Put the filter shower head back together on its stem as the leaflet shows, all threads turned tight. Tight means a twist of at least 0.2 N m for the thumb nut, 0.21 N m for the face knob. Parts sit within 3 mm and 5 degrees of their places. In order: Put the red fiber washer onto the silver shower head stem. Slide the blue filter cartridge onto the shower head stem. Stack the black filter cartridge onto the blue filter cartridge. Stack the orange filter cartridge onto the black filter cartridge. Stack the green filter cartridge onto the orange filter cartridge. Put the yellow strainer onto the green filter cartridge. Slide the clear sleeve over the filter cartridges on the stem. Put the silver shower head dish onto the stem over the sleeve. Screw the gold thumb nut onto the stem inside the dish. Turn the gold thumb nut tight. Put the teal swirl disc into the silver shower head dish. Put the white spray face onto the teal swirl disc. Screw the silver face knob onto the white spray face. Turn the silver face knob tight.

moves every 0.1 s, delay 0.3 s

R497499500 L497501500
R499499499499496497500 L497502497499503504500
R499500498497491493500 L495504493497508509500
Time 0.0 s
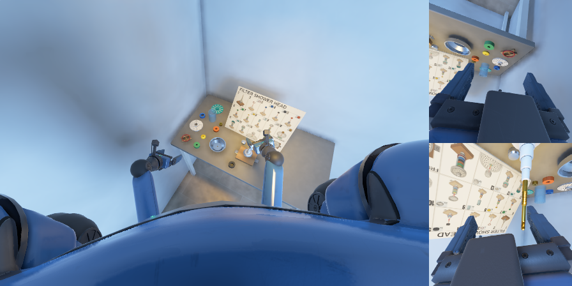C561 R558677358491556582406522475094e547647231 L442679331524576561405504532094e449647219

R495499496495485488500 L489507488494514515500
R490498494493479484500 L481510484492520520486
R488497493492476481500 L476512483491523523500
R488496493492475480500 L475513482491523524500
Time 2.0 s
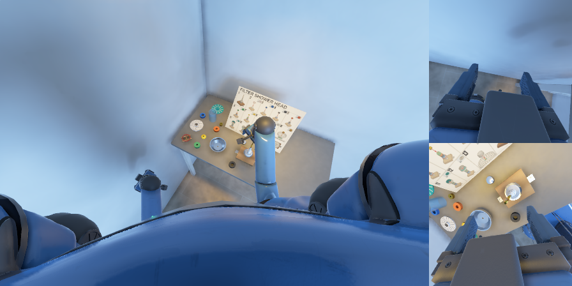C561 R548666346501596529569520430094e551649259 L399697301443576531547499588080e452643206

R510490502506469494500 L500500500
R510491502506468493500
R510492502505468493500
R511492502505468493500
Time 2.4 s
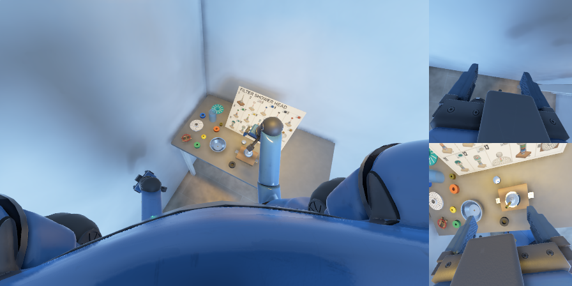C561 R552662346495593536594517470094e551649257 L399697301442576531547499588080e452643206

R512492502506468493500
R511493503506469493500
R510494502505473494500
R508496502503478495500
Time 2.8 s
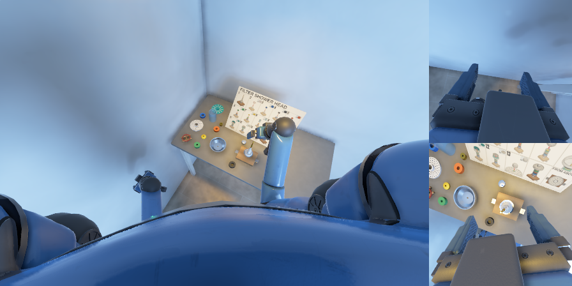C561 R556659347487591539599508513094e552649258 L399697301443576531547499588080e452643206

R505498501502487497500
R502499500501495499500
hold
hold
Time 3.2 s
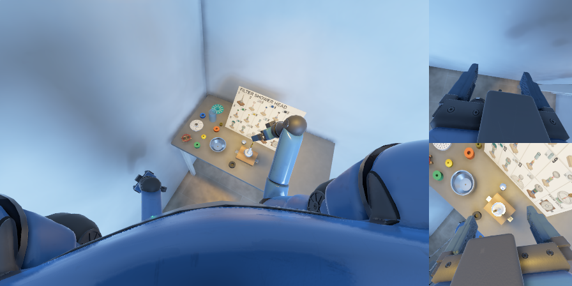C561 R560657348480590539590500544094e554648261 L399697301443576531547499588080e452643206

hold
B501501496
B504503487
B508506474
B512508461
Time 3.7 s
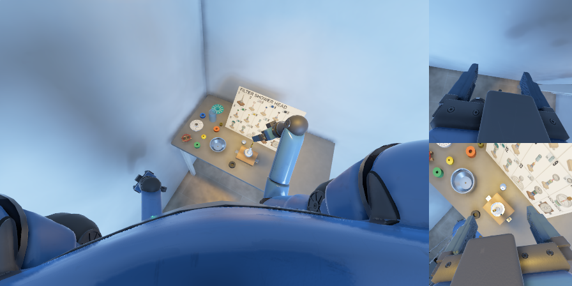C561 R560657348480590539589500545094e554648261 L399697301443576531547499588080e452643206

B516510449
B519512440
B520514433
B521515429
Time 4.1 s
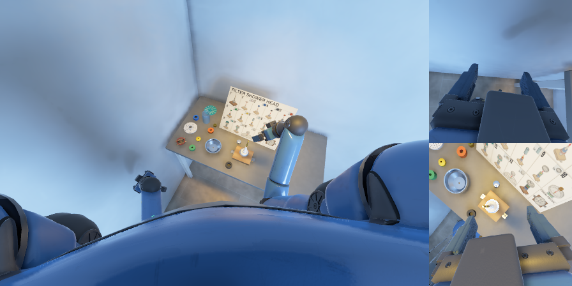C561 R560657348480590539589500545094e554648261 L399697301443576531547499588080e453643204

B522515427
B523514427
B522513430
B520513436
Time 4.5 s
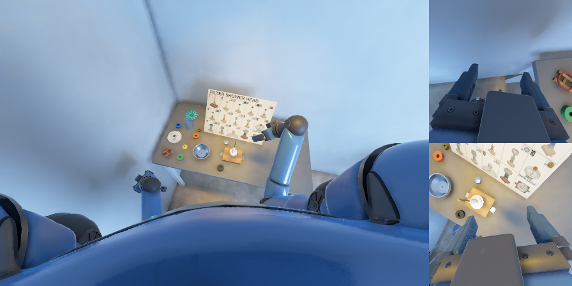C561 R560657348480590539589500545094e554648261 L399697301443576531547499588080e453643203

B517512443
B514510452
B511507463
B507505476
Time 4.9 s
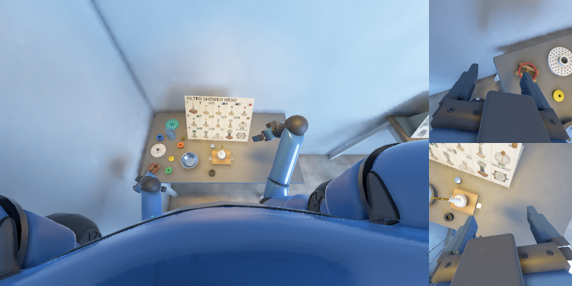C561 R560657348480590539589500545094e554648260 L399698301443576531547500588080e452643205

B503502489
hold
hold
hold
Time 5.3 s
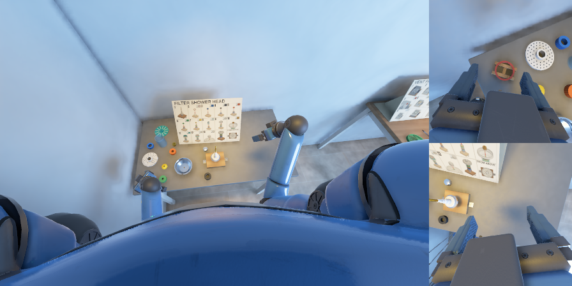C561 R560657348480590539589500545094e554648260 L399697301443576531547499588080e452643205

hold
hold
L494510509
L488519517
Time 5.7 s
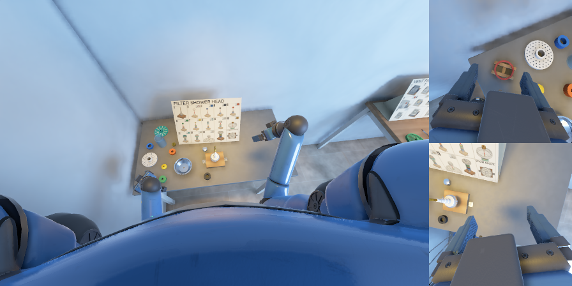C561 R560657348480590539589500545094e554648261 L399697301442576531547499588080e451643206

L485522520500501500500
L487520519
L493512511
L498504503
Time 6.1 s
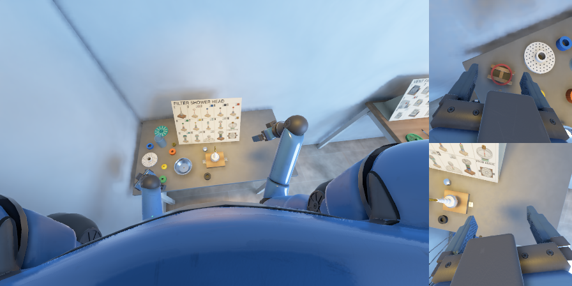C561 R560657348480590539589500545094e554648261 L395704307443576531548500588080e451645213

hold
hold
hold
hold
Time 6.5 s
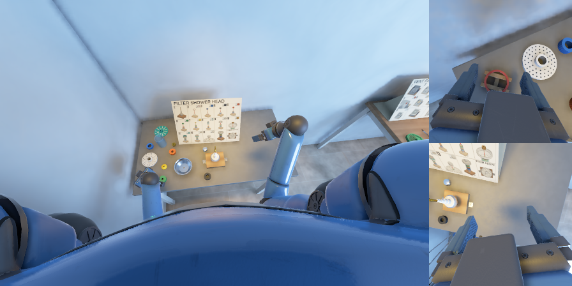C561 R560657348480590539589500545094e554648260 L393708310443576532548499588080e451646217

L500512500499501501500
L501524499
L501525500
L500520500500500500470
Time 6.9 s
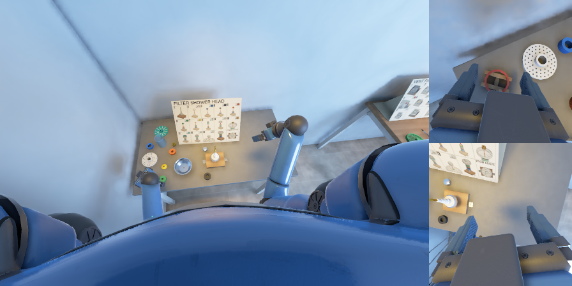C561 R560657348480590539589500545094e554648261 L393711310442575531549501587080e450646217

L500512500
hold
hold
hold
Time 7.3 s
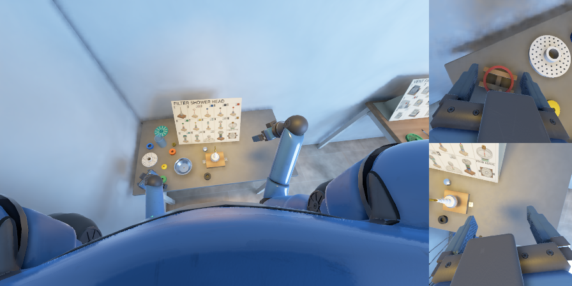C561 R560657348480590539589500545094e554648261 L393719310442575531549501587075e450647219

hold
L500497500
L501486500
L504474501500501500490
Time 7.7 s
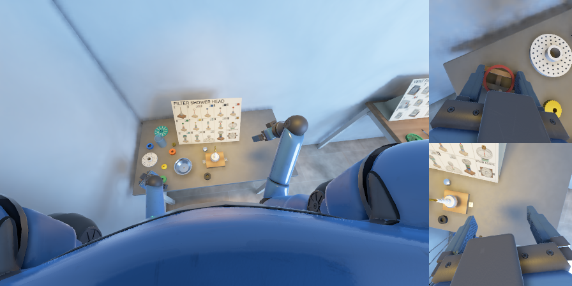C561 R560657348480590539589500545094e554648261 L393718310442575531549501587058e450647219

L519468507500509500500
L537468513500518500500
L549471517500524500500
L555474520500527500500
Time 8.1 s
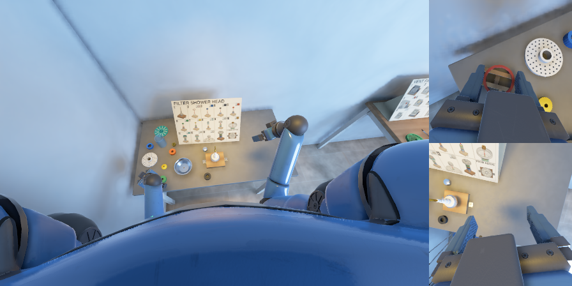C561 R560657348480590539589500545094e554648260 L399707312446576537557501582057e450646215

L558475520500529499500
L559476520500530499500
L560476520500530499500
L560476519500529499500
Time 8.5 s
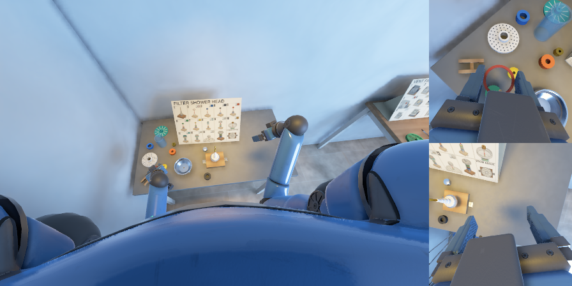C561 R560657348480590539589500545094e554648261 L423695320465576555585501553057e445644208

L560476519500529499500
L560476518500529500500
L561475518500529500500
L561475517500530499500
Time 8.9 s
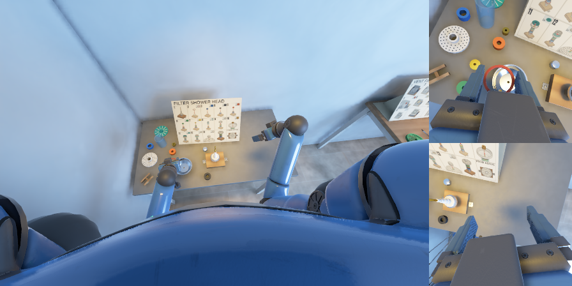C561 R560657348480590539589500545094e554648261 L449685328491576564599501512057e439645211

L561476516500530499500
L560476516500529499500
L560478516500527499500
L559483516500523499500
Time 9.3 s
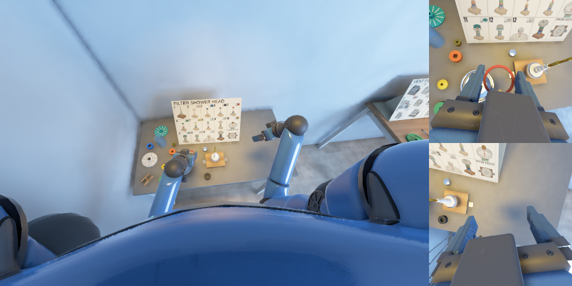C561 R560657348480590539589500545094e554648261 L476674335520576562595501469057e439648223

L549492514500514500500
L535499510
L518501505
L506500501
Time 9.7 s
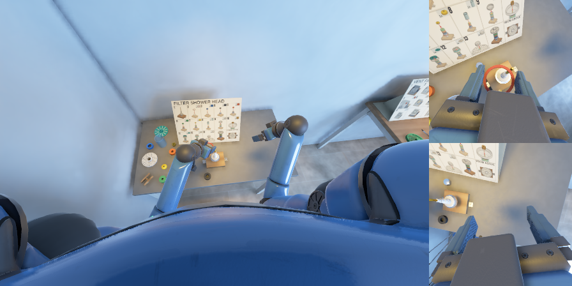C561 R560657348480590539589500545094e554648260 L497668341536576554583501444057e445649239

hold
hold
L499513501
L499528501500499500500
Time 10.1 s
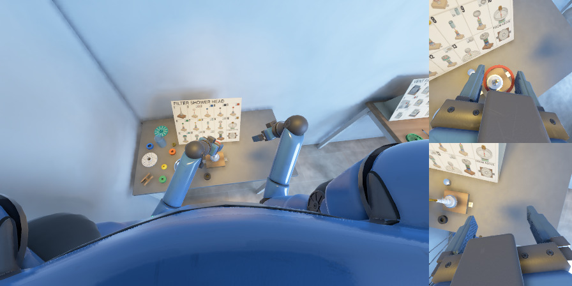C561 R560657348480590539589500545094e554648261 L502669342536576554583500444057e446649242

L499538500
L500543499
L500546499
L500545499
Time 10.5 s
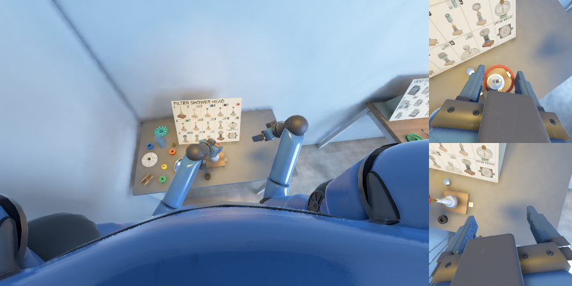C561 R560657348480590539589500545094e554648260 L501679342536576554583500445057e445649240

L500541499
L500535499
L500525499
L500515499500500500512
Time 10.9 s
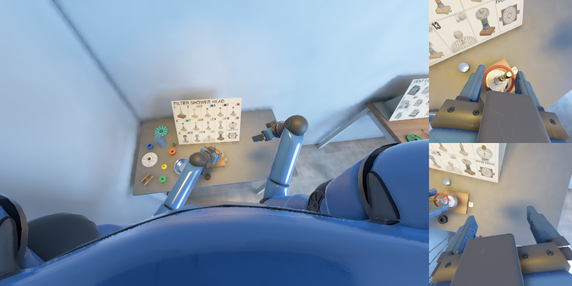C561 R560657348480590539589500545094e554648261 L501699342536576555583500445057e445649239

L500507500
hold
hold
hold
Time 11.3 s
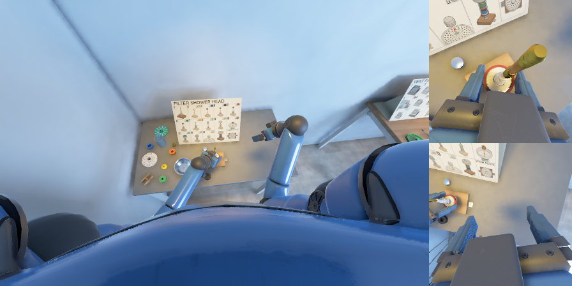C561 R560657348480590539589500545094e554648261 L501707342536576555583501445057e445649239

hold
L493495490
L484489480500500500495
L470485476500498500500
L457483479500495500500
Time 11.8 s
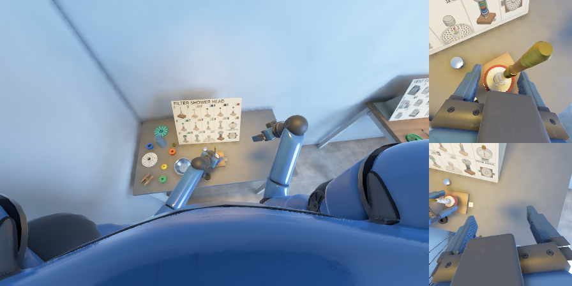C561 R560657348480590539589500545094e554648260 L500706340536576554583500445069e444649237

L448484490500492500500
L442487502499490500500
L440491508499489500500
L440493510499488501500
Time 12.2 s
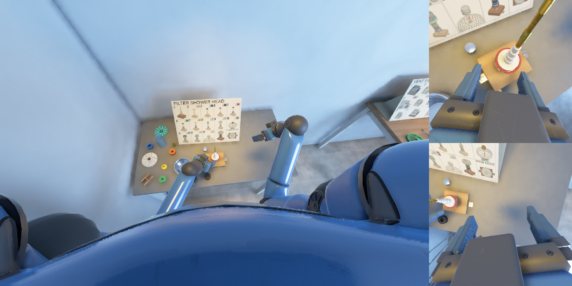C561 R560657348480590539589500545094e554648261 L486700332533576556586500449065e439648224

L440494512499488501500
L440495514500488501500
L439497516499488501500
L440499517499489500500
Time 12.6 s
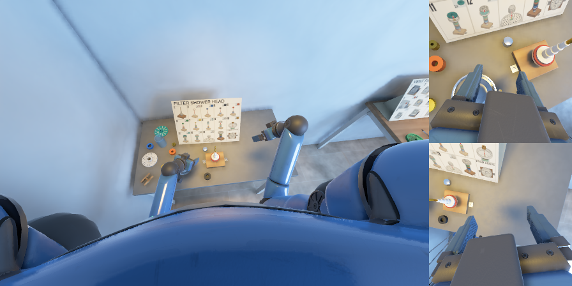C561 R560657348480590539589500545094e554648260 L460696335524577560593499464064e444647221

L441501520499489500500
L441504522499488501500
L441505523499488501500
L443506524499489501500
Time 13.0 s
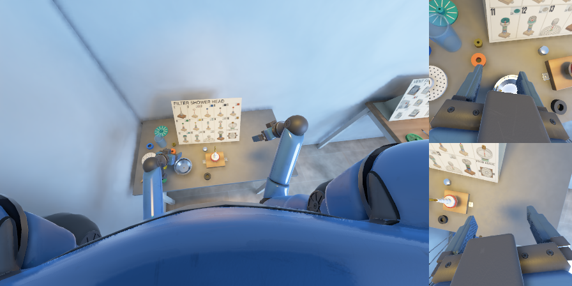C561 R560657348480590539589500545094e554648261 L431695343513577562598499481064e446649230

L444508525499489501500
L445511527499488501500
L450514528499489501500
L458518528499491501500
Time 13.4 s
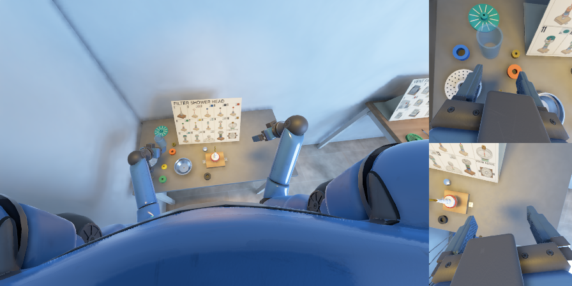C561 R560657348480590539589500545094e554648261 L406698353502578562600499498064e440649245

L473521524
L489521519500498500500
L497513510
hold
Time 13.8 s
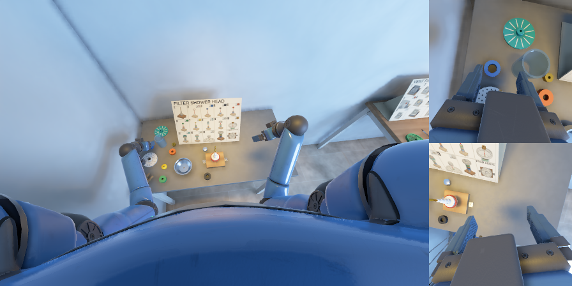C561 R560657348480590539589500545094e554648260 L389706365494579561599500510064e431645260

hold
hold
L501512502
L501524503500500501500
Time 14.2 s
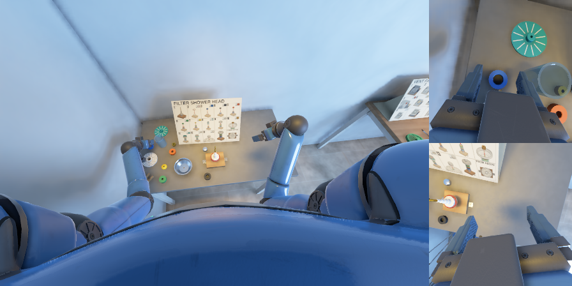C561 R560657348480590539589500545094e554648260 L388709367494579561599499511064e429644263

L500525502
L500521500500500500470
L500512499
hold
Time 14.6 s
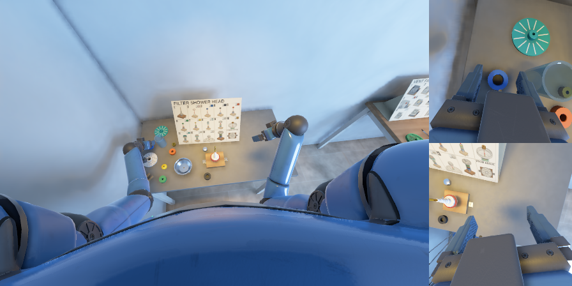C561 R560657348480590539589500545094e554648260 L388717368493579561599500511064e428643266

hold
hold
hold
hold
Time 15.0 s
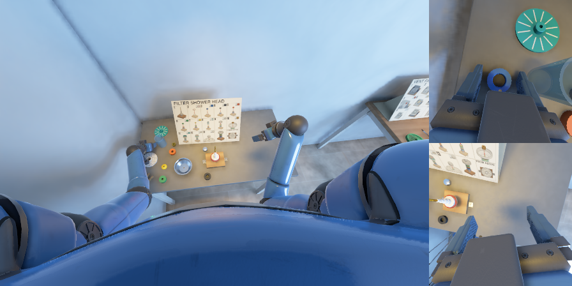C561 R560657348480590539589500545094e554648261 L388720368493579561599500511057e427642268

hold
L500498499
L501488494
L502476488
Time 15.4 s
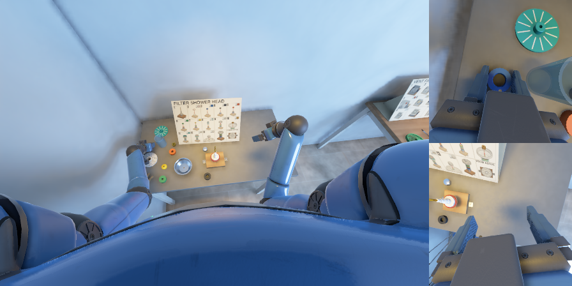C561 R560657348480590539589500545094e554648260 L388720368493579561599500511043e427642268

L507463482
L515456479
L530458481500504500500
L544464485500509500500
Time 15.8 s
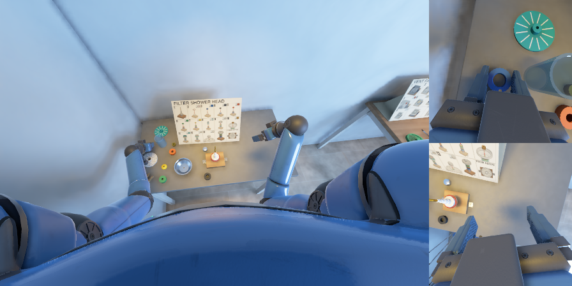C561 R560657348480590539589500545094e554648260 L389713364493579561599500511043e432645259

L554472489500512500500
L559478492500512500500
L560480493500512499500
L560480493500513499500
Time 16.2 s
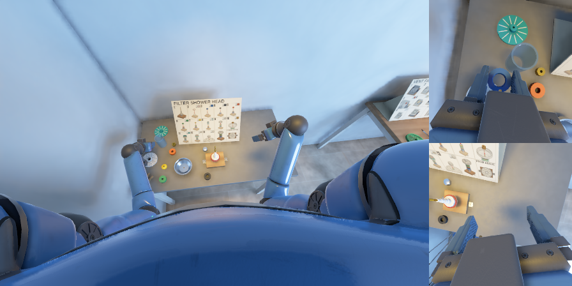C561 R560657348480590539589500545094e554648261 L407695356499579561600501500043e440648247

L561481492500513499500
L561481492500513499500
L561480493500513499500
L561481493500512500500
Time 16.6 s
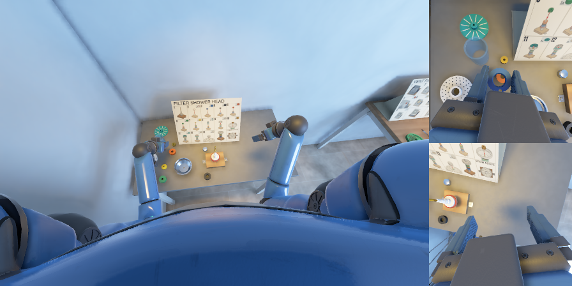C561 R560657348480590539589500545094e554648261 L433686352510579560598501482043e444649239

L561481493500512500500
L561480493500513499500
L561480492500513499500
L561481492500512499500
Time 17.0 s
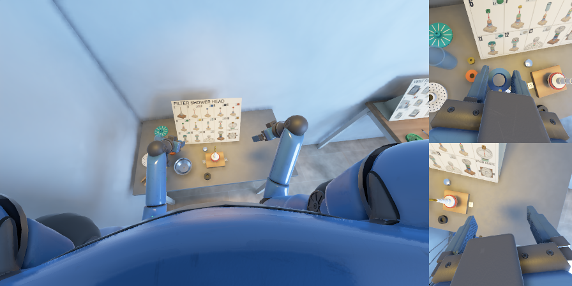C561 R560657348480590539589500545094e554648261 L456678349519579558595501467043e444649237

L562483492500512499500
L560487491500510499500
L549495491500506500500
L537501493
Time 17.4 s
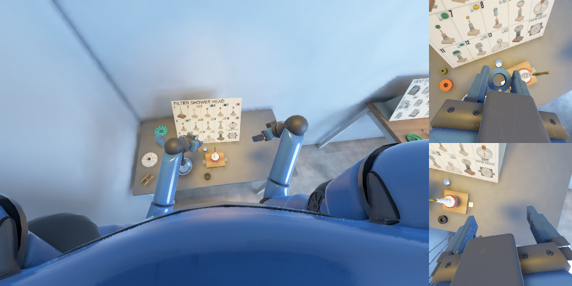C561 R560657348480590539589500545094e554648261 L486669345531579553586500449043e445649242

L520502496
L506500499
hold
hold
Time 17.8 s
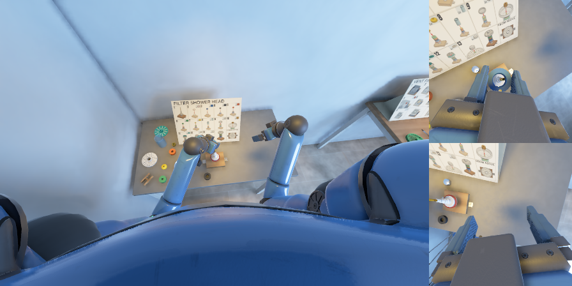C561 R560657348480590539589500545094e553648261 L501668342533579551583501445043e448649245

L499510500
L499522499500501499500
L500531499
L500536500
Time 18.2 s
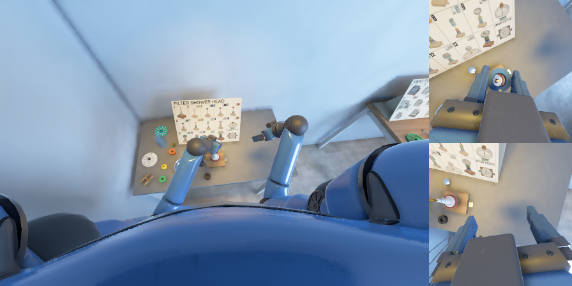C561 R560657348480590539589500545094e554648261 L502670342534579551583500445043e448649245

L499539500
L499539499
L500537499
L500533499
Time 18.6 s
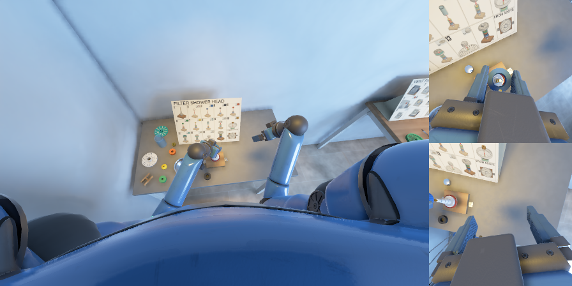C561 R560657348480590539589500545094e554648261 L502683342535579551583500444043e446649241

L500524499
L500516500
L500512500
L500510500500500500511
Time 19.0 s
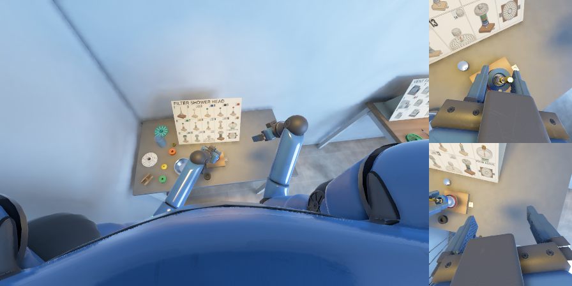C561 R560657348480590539589500545094e554648261 L501700342535579551583500444043e445649241

hold
hold
L500500500
hold
